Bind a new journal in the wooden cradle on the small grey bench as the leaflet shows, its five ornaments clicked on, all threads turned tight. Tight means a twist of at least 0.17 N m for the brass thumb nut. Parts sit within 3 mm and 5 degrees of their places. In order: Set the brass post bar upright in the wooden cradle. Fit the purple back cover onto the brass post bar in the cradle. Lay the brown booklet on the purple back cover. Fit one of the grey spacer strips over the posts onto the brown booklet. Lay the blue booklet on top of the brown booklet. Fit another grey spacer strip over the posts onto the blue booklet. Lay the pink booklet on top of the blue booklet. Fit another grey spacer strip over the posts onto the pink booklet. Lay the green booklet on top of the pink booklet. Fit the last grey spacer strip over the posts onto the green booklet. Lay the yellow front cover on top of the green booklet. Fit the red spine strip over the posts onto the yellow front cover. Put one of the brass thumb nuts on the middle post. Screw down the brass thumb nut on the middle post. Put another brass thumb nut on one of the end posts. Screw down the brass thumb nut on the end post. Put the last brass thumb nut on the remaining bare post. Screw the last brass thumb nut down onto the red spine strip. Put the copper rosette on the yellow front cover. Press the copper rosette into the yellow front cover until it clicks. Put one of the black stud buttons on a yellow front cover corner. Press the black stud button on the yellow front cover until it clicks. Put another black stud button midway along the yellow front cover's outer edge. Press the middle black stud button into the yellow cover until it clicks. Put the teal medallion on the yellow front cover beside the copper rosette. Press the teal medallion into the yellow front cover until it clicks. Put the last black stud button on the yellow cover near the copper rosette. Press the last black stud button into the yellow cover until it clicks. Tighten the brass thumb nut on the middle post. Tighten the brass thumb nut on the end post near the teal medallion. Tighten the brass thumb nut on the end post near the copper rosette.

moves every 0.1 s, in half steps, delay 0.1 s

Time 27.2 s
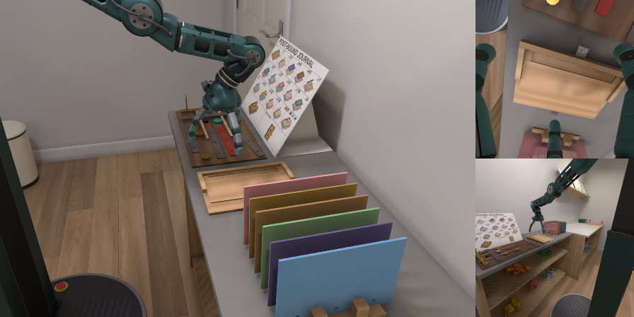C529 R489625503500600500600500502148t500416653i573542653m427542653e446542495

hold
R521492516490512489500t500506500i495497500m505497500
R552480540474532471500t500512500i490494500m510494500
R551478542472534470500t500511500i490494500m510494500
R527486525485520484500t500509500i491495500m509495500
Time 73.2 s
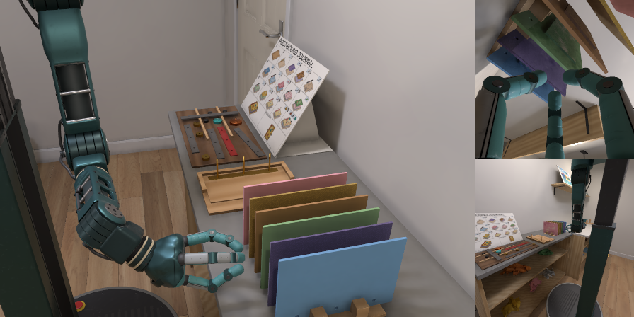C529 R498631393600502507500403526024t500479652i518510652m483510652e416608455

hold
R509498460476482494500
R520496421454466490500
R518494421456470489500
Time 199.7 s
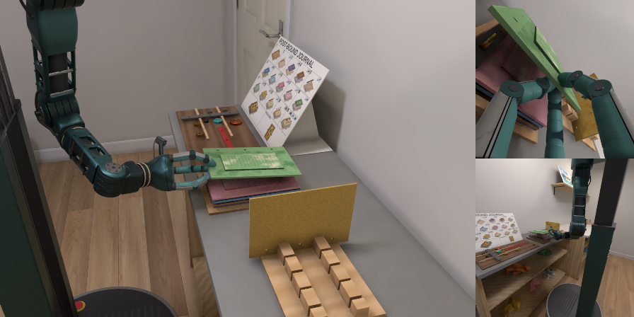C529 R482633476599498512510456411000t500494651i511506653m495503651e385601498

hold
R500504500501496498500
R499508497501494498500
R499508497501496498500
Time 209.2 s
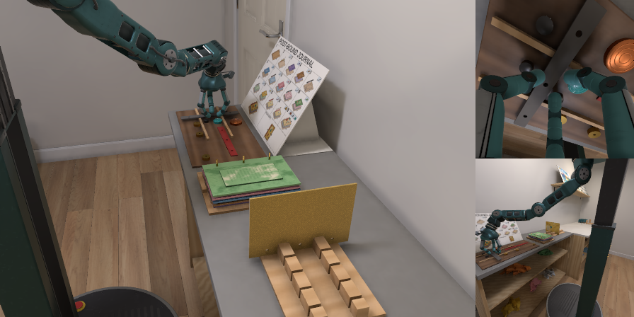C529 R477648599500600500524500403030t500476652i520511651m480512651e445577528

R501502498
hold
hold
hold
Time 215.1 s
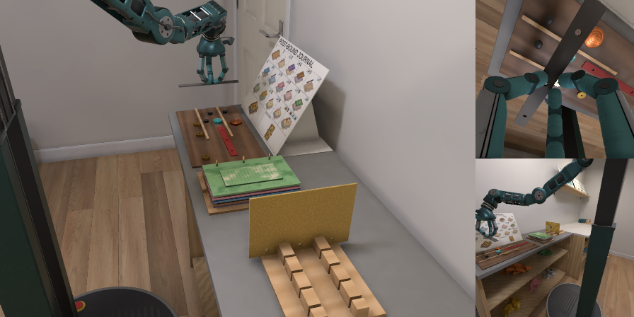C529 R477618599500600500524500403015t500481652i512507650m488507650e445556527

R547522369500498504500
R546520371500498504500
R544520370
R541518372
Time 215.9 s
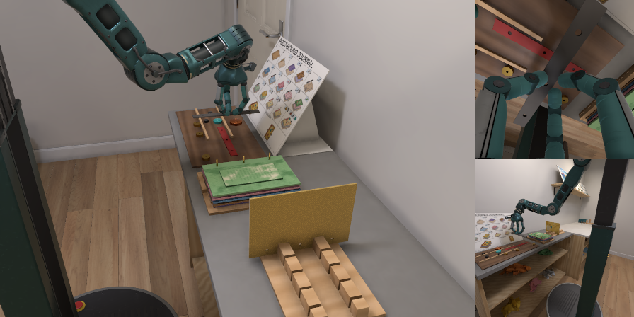C529 R494625546497600500525501403015t500481652i512507650m488507650e445575496

R535514370
R534516372501500498500
R532516372502502496500
R527516381
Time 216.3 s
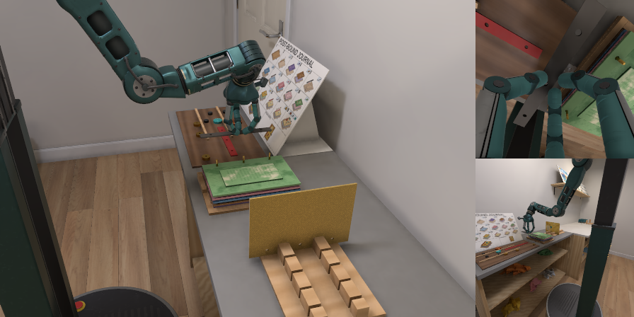C529 R501629519498600502525502403015t500481652i512507650m488507650e444578484

R518510421
R508504471498500499500
hold
hold
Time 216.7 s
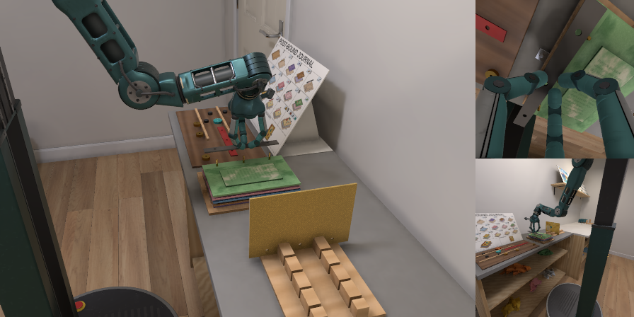C529 R504630506499600503524503403015t500481652i512507650m488507650e444579477

hold
hold
R502502487
R505506478
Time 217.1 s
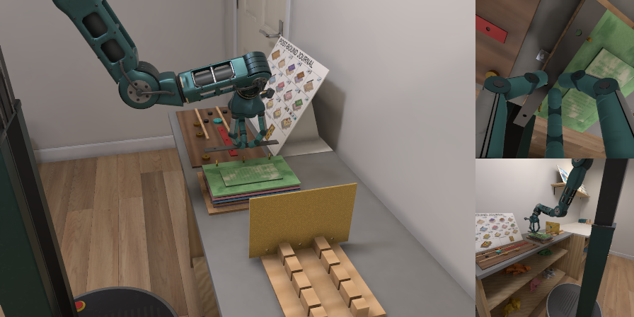C529 R504630506499600502524502403015t500481652i512507650m488507650e444579478

R506508476
R506510479499500502500
R504510484
R503510490
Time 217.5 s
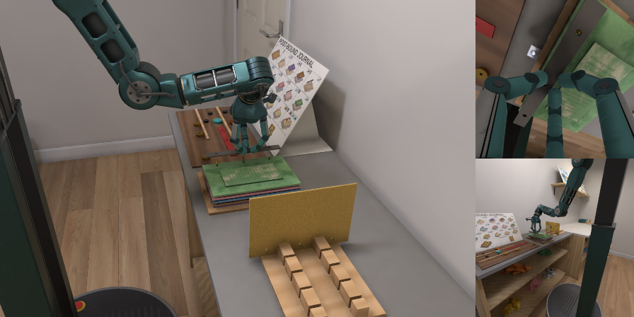C529 R506632501499600502524502403015t500481652i512507650m488507650e445578476

R500506496
hold
hold
hold
R500504500501500498500
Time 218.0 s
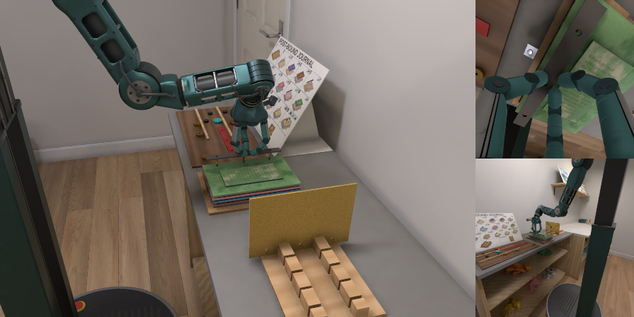C529 R506633500499600502524502403015t500481652i512507650m488507650e445578476

R501506503
R501508503503498499500
R500510500
R501512498
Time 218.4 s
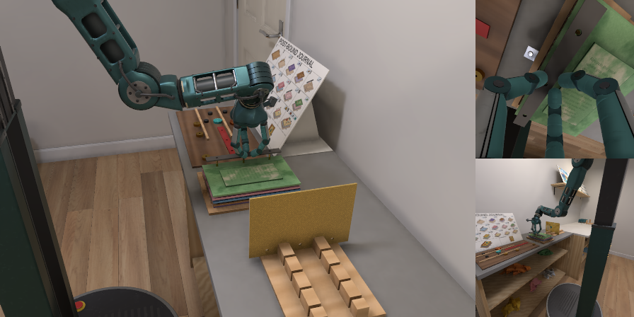C529 R506635501499600503525503403015t500481652i512507650m488507650e445579476

R500512500
hold
hold
R500500500
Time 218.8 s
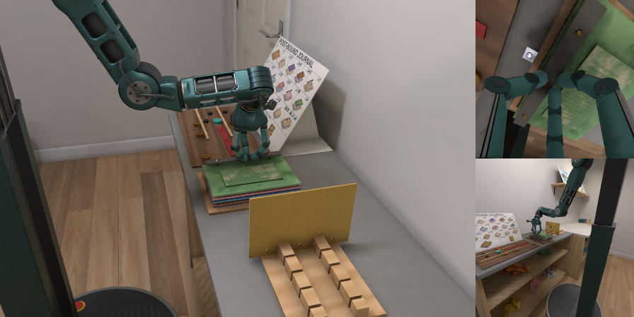C529 R506637501499600503525503403015t500481652i512507650m488507650e445578476

hold
R500502500
R500510500
R500518500
R500516500
R500506500
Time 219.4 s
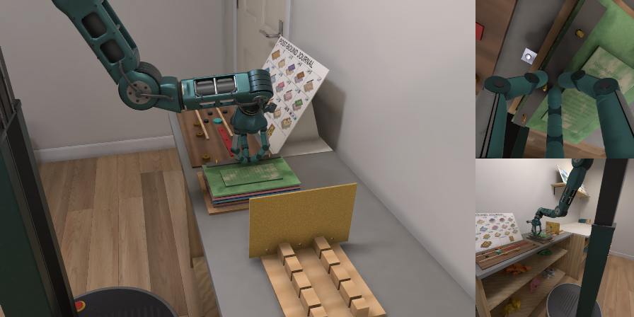C529 R506639501499600503525503403015t500481652i512507650m488507650e445578476

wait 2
Ri498499499
Rt500501499i501501500m499501500
Rt500496501i507504502m493504502
Rt500492501i511506502m489506502
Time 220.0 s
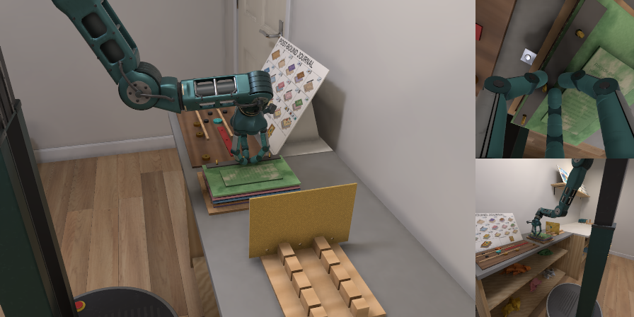C529 R506639501499600503525503403015t500481651i512507650m488507650e445578476

Ri510506502m490506502
hold
hold
hold
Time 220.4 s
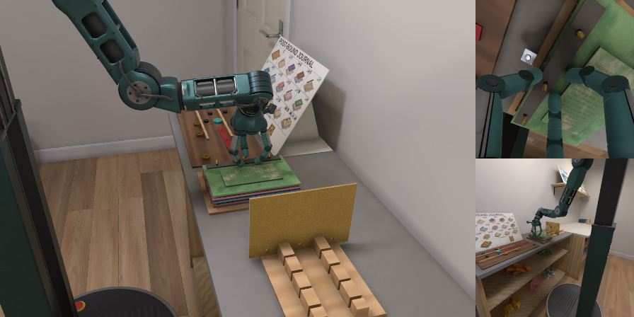C529 R506639501499600503525503403036t500473652i523513652m477513652e445578476

hold
hold
R499474493498498495500
R499448484497494489500t500503500i498499500m503499500
R495442461490486472500t500505500i496498500m504497500
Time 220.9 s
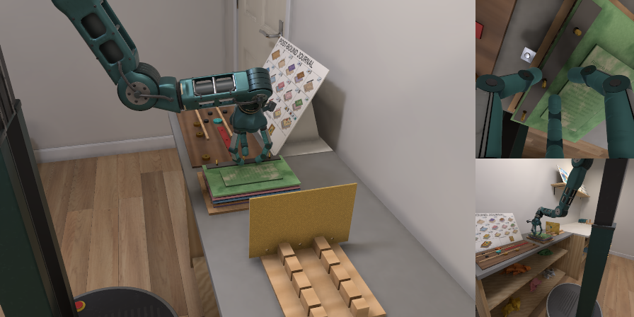C529 R506636500502600502526502403038t500473653i524514652m477514653e444579475

R491452439484476456500t500505500
R487464417476466443500t500504500i496498500m504498500
R486474401469458437500t500502499i497498499m503498499
R481488392462452438500t500506498i493496497m507496497
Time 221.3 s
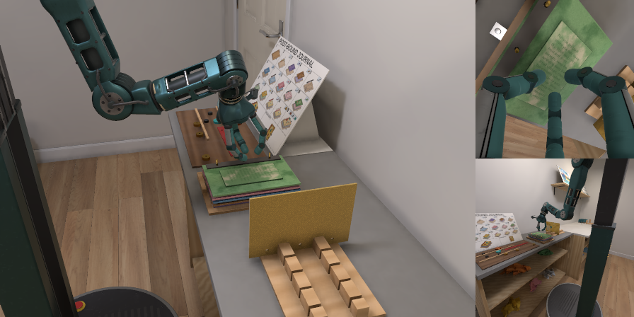C529 R505626486535593493541478411027t500479652i519511652m481511653e431584473

R480498386459450441500t500501500i499500500m501499500
R478506385454446445500t500503499i497498499m504498498
R474512388452446449500t500498501i502501502m497502502
R472514391450448452500m498501501
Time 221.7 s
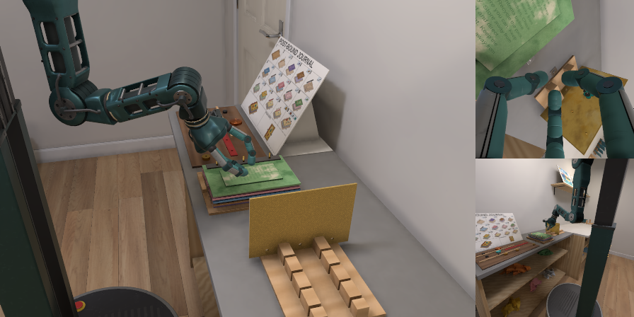C529 R502625462573568491551437442019t500482651i516509651m485509651e408587472

R473514399449452454500
R475514404448458453500
R476514407448462453500
R478514408447466455500
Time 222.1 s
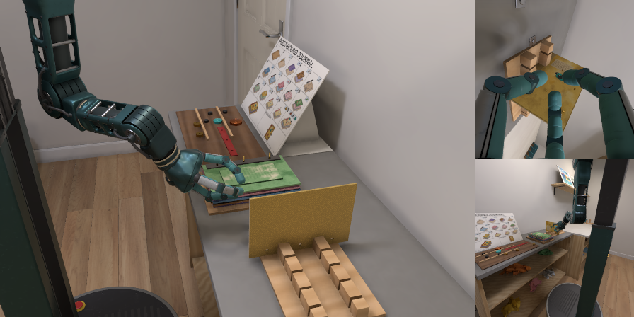C529 R497627442593537501537408485023t500480652i518510653m483510652e398586479

R483514410446470457500
R485514411445472458500
R486514414445472463500
R487514417444472465500
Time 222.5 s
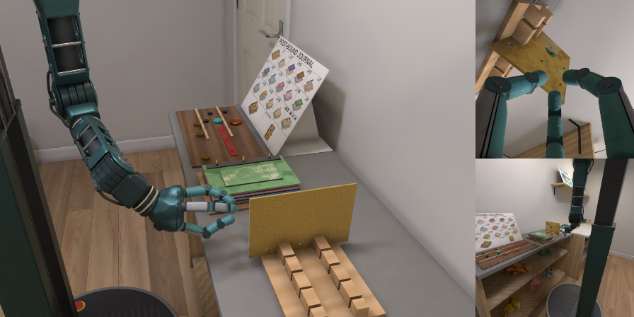C529 R494628424599509514505404527023t500480652i518510653m483510652e406586477

R492510437456480475500
R495506470479492489500
R497502496494498499500
hold
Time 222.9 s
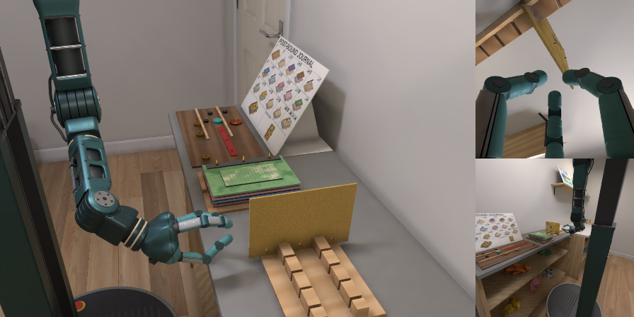C529 R492630414597499524487413548023t500480652i518510653m483510652e412586464

hold
R514500507
R533500510
R545500514
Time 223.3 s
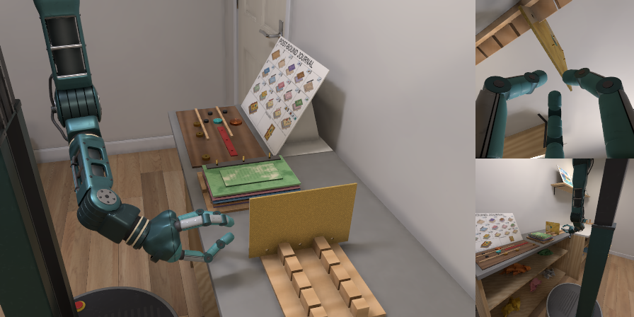C529 R494630415597500524488414549023t500480652i518510653m483510652e412586464

R548500516
R545500517
R543498513
R531500509
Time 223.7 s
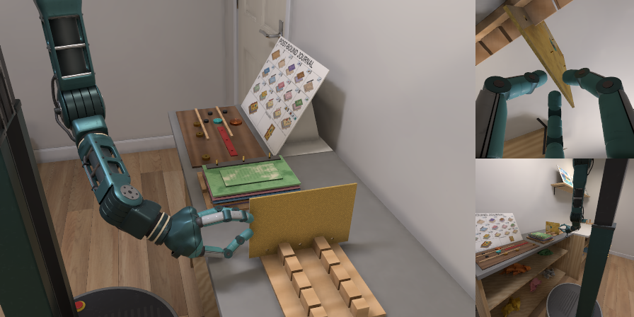C529 R503630418597500525488414549023t500480652i518510653m483510652e414586463

R514500503
hold
hold
Ri499500500
Rt500504500i496497500m504498500
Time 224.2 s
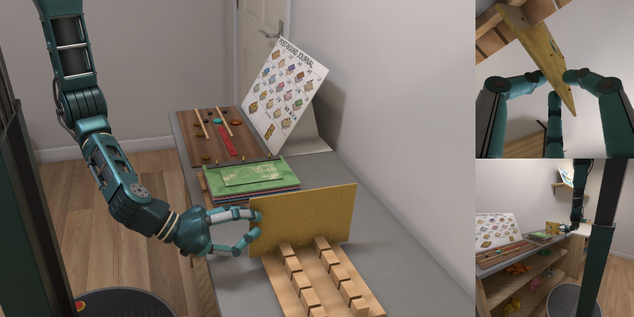C529 R506630419597500524488414549023t500480652i518510653m483510652e415586463

hold
Rt500504500i495497500m504498500
Rt500504500i495497500m504498500
Rt500504500i495497500m504498500
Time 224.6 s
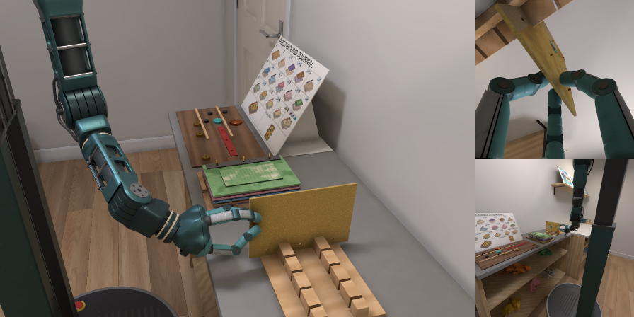C529 R506630419597500524488414549014t500484652i513508653m486508652e415586463

Rt500504500i495497500m504498500
Rt500505500i497498500m504497500
Rt500505500i499500499m501500500
Rt500506500
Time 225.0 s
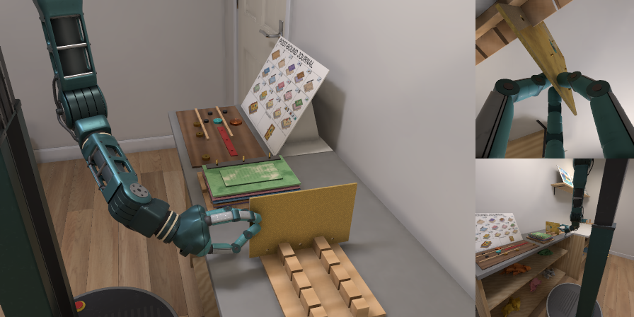C529 R506630419597500524488414549007t500488653i510506654m489506653e415586463

Rt500506499
Rt500507496i489494494m510495495
Rt500518489i474485483m523486484
Rt500527480i464479469m533481471
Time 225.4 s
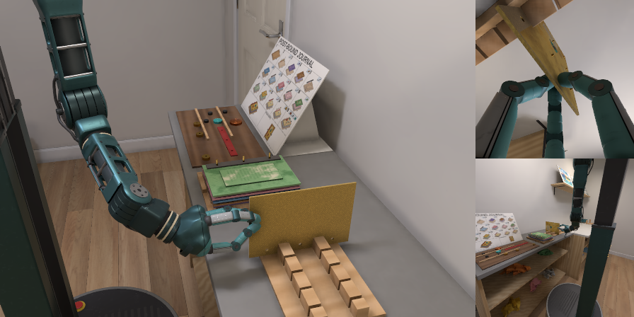C529 R506630419597500524488414549002t500492653i511506653m493504651e415586463

Rt500528478i463478465m533481468
Rt500527479m532482469
hold
Ri464479466
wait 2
R500472500502500496500
R501428503505500491500
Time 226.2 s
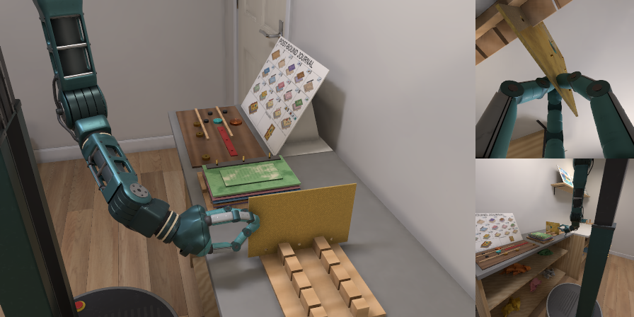C529 R506630419597500524488414549000t500494651i509505652m494503650e415586463

R494412515514500489500
R485426533529500492500
R473462562549498500500
R463498589571496510500
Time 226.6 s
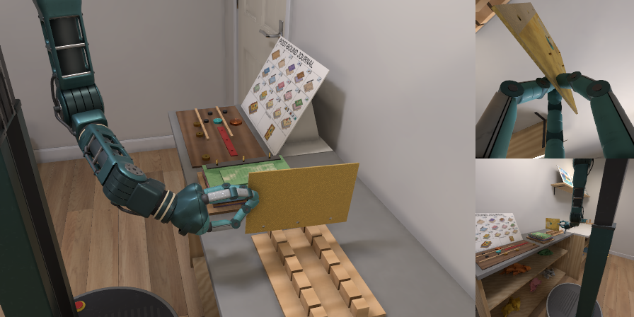C529 R505615422597493524483410539000t500494651i509505652m495503650e411586469

R455526610587496520500
R451536617591496524500
R450536620593496525500
R450534620595496524500
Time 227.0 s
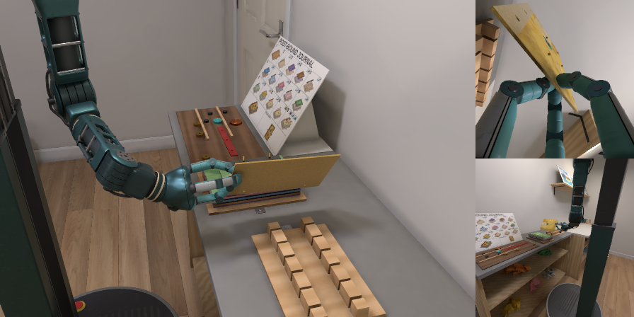C529 R496618443598492520495401484000t500494651i509505652m495503650e403586480

R452536615593496525500
R454540611588496525500
R462542595574496522500
R472540571552496518500
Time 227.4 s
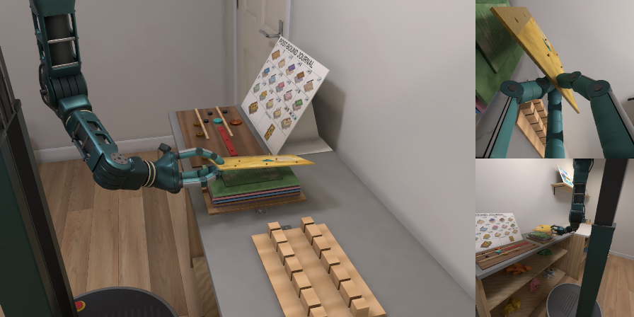C529 R486626467598498518512433427000t500494651i509505652m495503650e396584489

R484530539529496510500
R494514515513498505500
hold
hold
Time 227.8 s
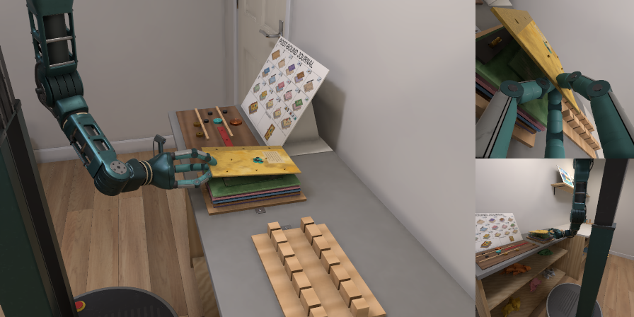C529 R482632477598502520519455413000t500494651i509505652m495503650e394583489

R500500500
R499506497500500496500
R500512496498500495500
R500512496500500496500
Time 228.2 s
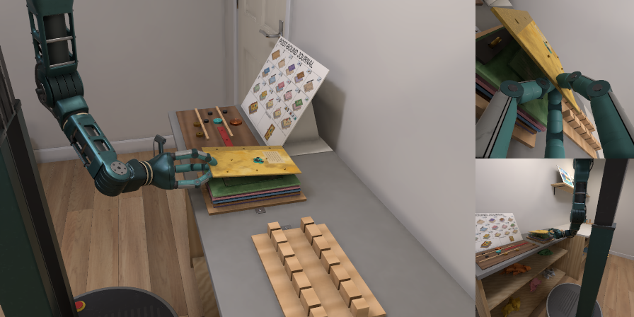C529 R482632477598501520518455413000t500494651i509505652m495503650e394584489

R501510498
R500508500
R500508500
R500510500
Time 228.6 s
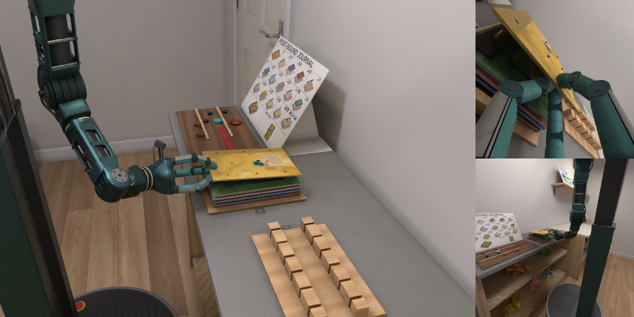C529 R482635476598499520518455413000t500494651i509505652m495503650e396584487

R500512500
R500514500
R500514500
hold
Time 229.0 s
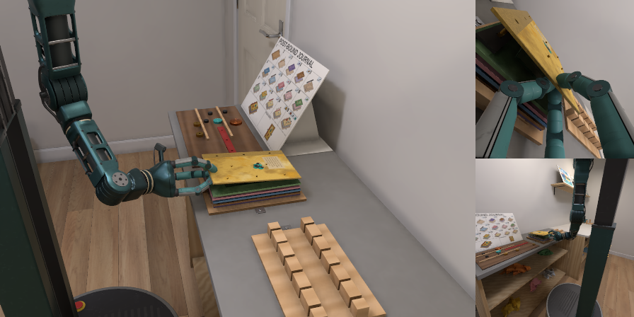C529 R482637476598499520518455413000t500494651i509505652m495503650e397585486

R500502500
hold
hold
R500502500495498511500
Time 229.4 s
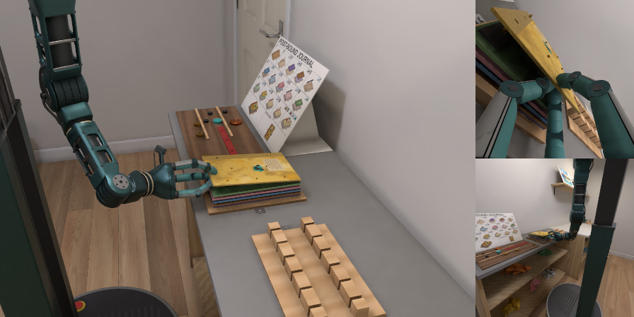C529 R482638476598499520518455413000t500494651i509505652m495503650e398585485

R500502500489496521500
R498502499486494527500
R498504499487494525500
R500502500492498516500
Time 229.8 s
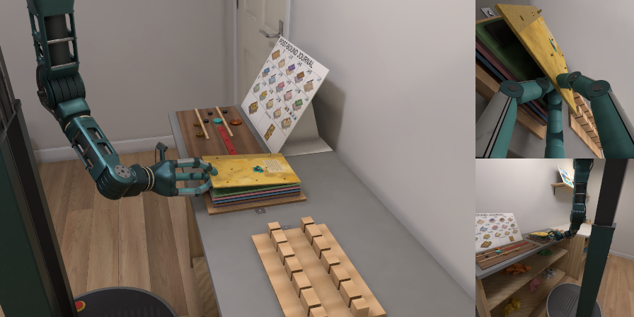C529 R482639476597512522526452416000t500494651i509505652m495503650e395584487

hold
hold
hold
Rt500514491i479488486m518490487
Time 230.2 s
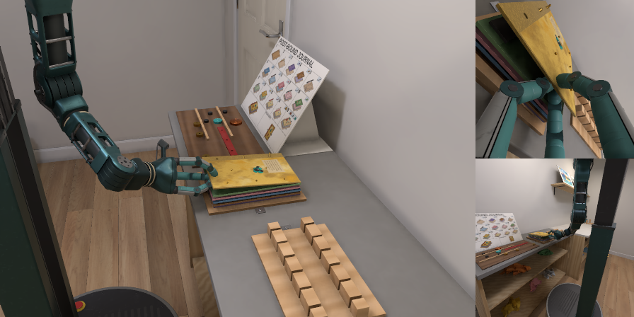C529 R482639476595520523529451418000t500494651i509505652m495503650e393584488

Rt500501500i499500500m501500500
Rt500499500i501500500m499500500
Rt500499500i501500500m499501500
Rt500499499i500500499m499501499
Rt500498499i501500499m498501499
Rt500493500i504503499m492504500
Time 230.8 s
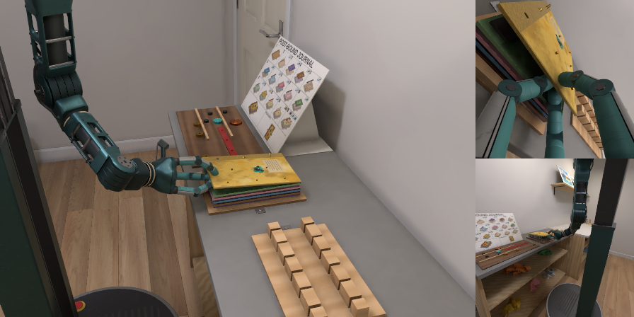C529 R482639476595520523530451418004t500491652i512507653m493504651e393584488

Rt500492501i505503500m490506502
R501502498m489506503
Rt500497501i501501500m490506503
R501500498498496508500m490506503
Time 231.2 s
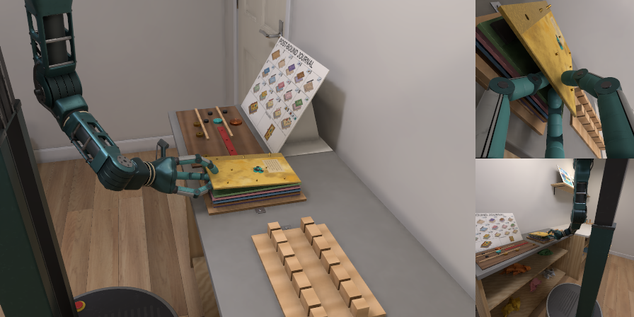C529 R482639476595520523530451418016t500483652i516509652m488507650e393584488

R497498496494492520500t500499500m489506504
R493496496494490524500
R488498494495492522500m492505503
R483500494497496514500m497502501
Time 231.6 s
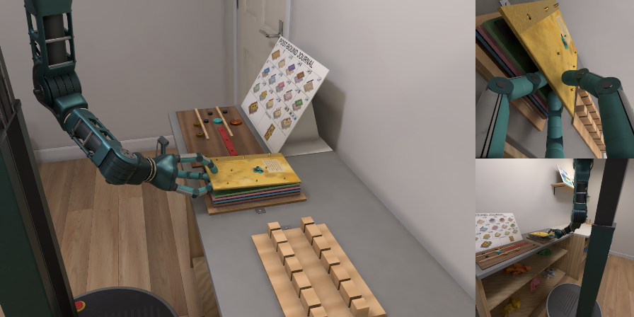C529 R481639476592530526538452421022t500482652i516510652m482510652e393583488

R480504492498498508500t500502499i498499499m502499499
R472506493t500506498i493496497m508495497
R471504492t500509496i489493494m513493494
R476500494t500509496i489493494m513493494
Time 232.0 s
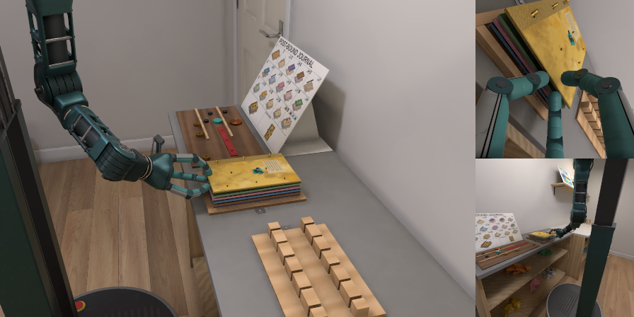C529 R477639474589537527543453423018t500484652i514508651m483510652e393583490

R488500496t500495502i505503503m497502502
hold
hold
hold
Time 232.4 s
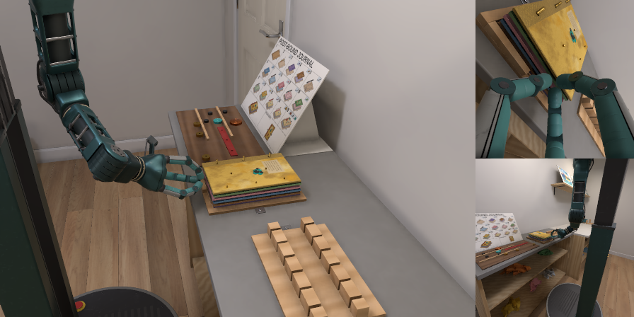C529 R474640473589537527543453423013t500485651i512507651m487507651e394583492

R496476498501502512500t500494501i506503501m494503501
R496454498501502525500t500489500i510506500m490506500
R515444514501500541500t500489500i510506500m490506500
R538446535502498548500
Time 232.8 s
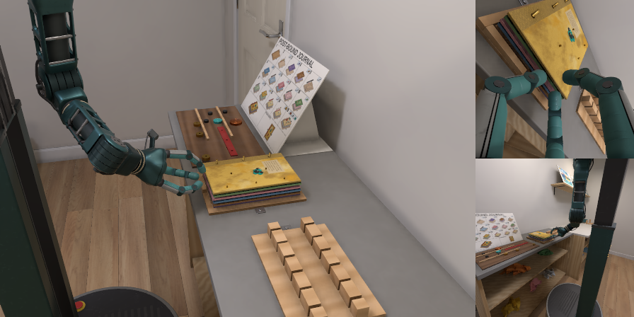C529 R473635473586544527546457422028t500477653i519511653m481511652e392582493

R555454560500494547500
R565468578499492542500
R564482598497490541500
R556490614493490539500
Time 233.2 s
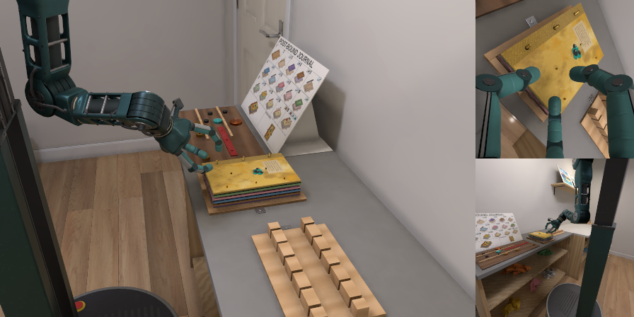C529 R482627484566570529560475424043t500470653i526515653m474515652e394585478

R540498624489492539500
R524506629484496539500
R507514632482500540500
R498522631482502540500
